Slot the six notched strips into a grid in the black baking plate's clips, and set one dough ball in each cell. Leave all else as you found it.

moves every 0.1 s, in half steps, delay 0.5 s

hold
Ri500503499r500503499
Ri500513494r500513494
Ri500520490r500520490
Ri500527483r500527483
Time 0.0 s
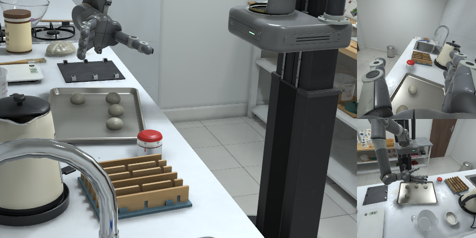C522 R463603640537507407409485462152t500408676i530590678m500590678r470590678e490515714

Ri500521485r500521485
Ri500513490r500513490
Ri500507494r500507494
hold
Rt500501500m500499500
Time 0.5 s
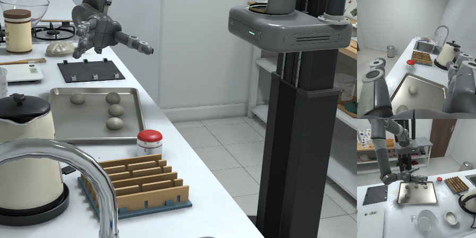C522 R463603640537507407409485462152t500408676i530606671m500590678r470606671e490515714

R501502493503504500500t500509500m500491500
R503504481505510497500t500512500m500488500
R508506465511516493500t500511499m500489499
R511508452516522493500t500509499m500490499
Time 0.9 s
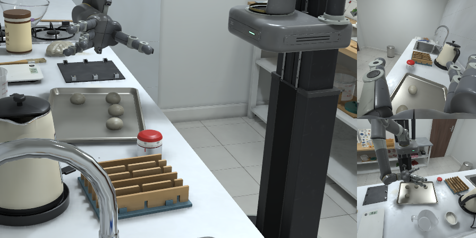C522 R463603640537507407409485462152t500407676i530624658m500590678r470624658e490515714

R510512444519528493500t500507500m500489500
R512512439519530490500t500507500m500488500
R512512439519530490500t500507500m500488500
R510512441520530491500t500507500m500488500
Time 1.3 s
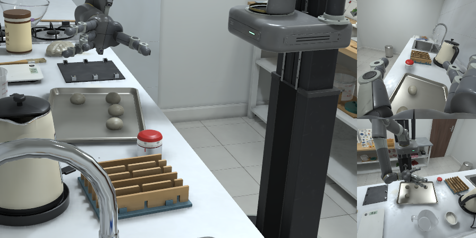C522 R463604637532509406407488467139t500417676i530625657m500579679r470625657e491514712

R510512441520530491500t500508500m500488500
R512510439520530491500t500508499m500488500
R513512438522532492500t500509500m500488500
R511512436522532492500t500509500m500488500
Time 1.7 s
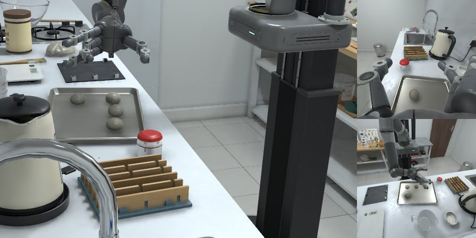C522 R465607624514520403401499485116t500426676i530625657m500565678r470625657e496505702

R511510436520530491500t500510500m500488500
R510510438520530491500t500510500m500488500
R510512438522532490500t500510500m500488500
R511512436522532490500t500511500m500488500
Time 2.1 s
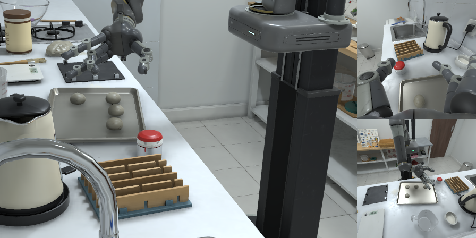C522 R466610611495534406401507508092t500435676i530625657m500551678r470625657e503496690

R510510435520530491500t500511500m500488500
R508508434520530491500t500512500m500488500
R508510434522532492500t500512500m500488500
R511510434522532492500t500512500m500495500
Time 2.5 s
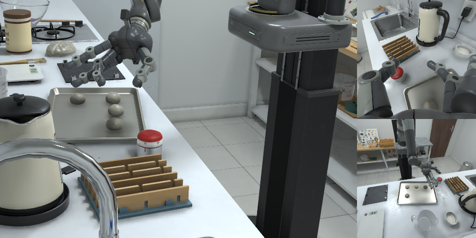C522 R468613598477548415406511532067t500446676i530625657m500536678r470625657e514488677

R510508444518526491500t500513500m500494500
R507506457512520495500t500513500
R504506467511516496500t500513500
R504506467511514496500t500513500
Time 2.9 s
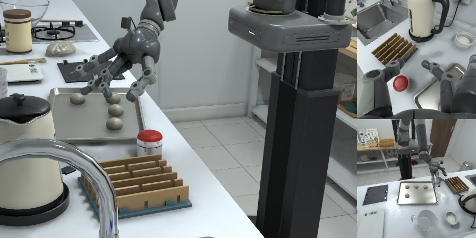C522 R470616584464562430417513554040t500458676i530625657m500522678r470625657e525485664

R505504463511516496500t500503499i500499501m500494498r500499501
R504506454514520496500t500503500i500500501m500499500r500500501
R505508444518524494500t500504498m500496498
R506510437519528493500t500511497i500495504m500489495r500495504
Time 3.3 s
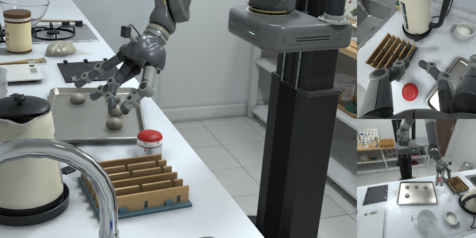C522 R471618574457572445428510569019t500473676i530625657m500515678r470625657e537485651

R506514437520530491500t500501500i500499500m500499500r500499500
R506516440520530491500t500504498i500499500m500495498r500499500
R504518446519528493500t500499502i500505496m500507503r500505496
R504528454515522494500t500499501i500509492r500509492
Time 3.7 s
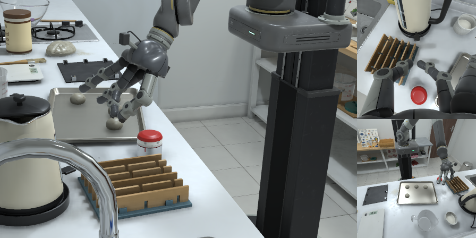C522 R472620565455579458439507579008t500480676i530625657m500511678r470625657e549489638

R503538466509516495500t500499501i500508493r500508493
R502540478504508498500i500503497r500503497e467542483
R501534490e472526493
R498520499
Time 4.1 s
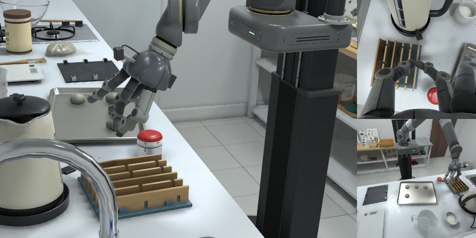C522 R474623552454587481458498591000t500485674i530618663m500507676r470618663e552499627

hold
hold
hold
hold
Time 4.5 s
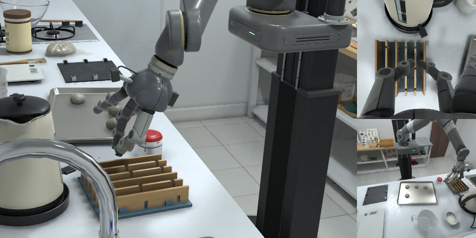C522 R474631545455589491468493594005t500484676i530624657m500513678r470624657e545511621

R499512502
R499526502e482514500
R499536502500498500500e473518501
R497534503e476518498
R500526503e483514499
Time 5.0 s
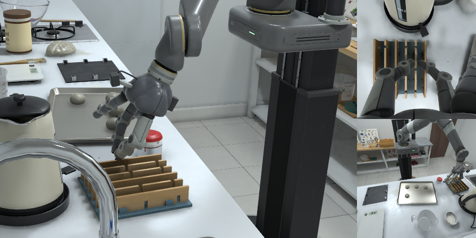C522 R474633545455589491467493594005t500484676i530624657m500513678r470624657e544512621

R502518501e487510500
R499516502e490510499
R499514502e490508499
Re494506498
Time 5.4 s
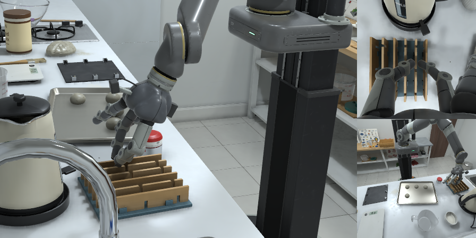C522 R474638546455589491467493594005t500484676i530624657m500513678r470624657e540515621

hold
hold
Rt500505500m500489495
Rt500507501
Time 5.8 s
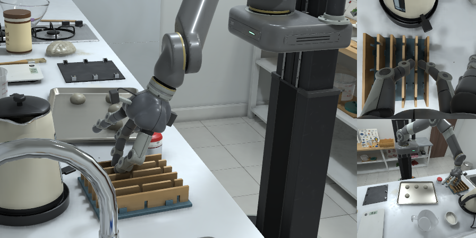C522 R474643546455589490466493594005t500484676i530624657m500513678r470624657e537517621

R500502500t500507501
Rt500509500
Rt500509498
Rt500509495
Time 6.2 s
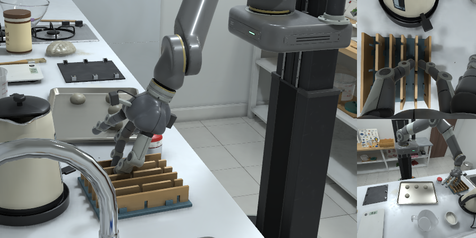C522 R474644546455589490466493594005t500485675i530624657m500513678r470624657e537518621

Rt500505495
Rt500501496
hold
hold
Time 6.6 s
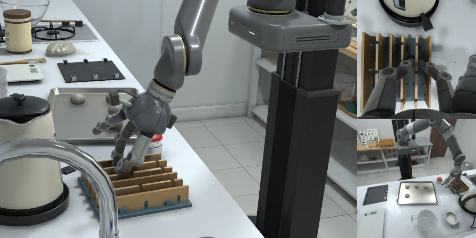C522 R474644546455589490466493594001t500487678i530624657m500512677r470624657e537518621

hold
hold
Rt500505500m500489495
Rt500507500
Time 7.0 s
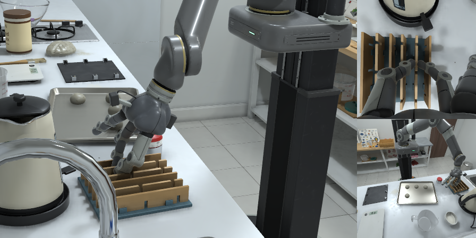C522 R474644546455589490466493594002t500486676i530624657m500510677r470624657e537518621

Rt500509500
Rt500511498
Rt500512497
Rt500512495
hold
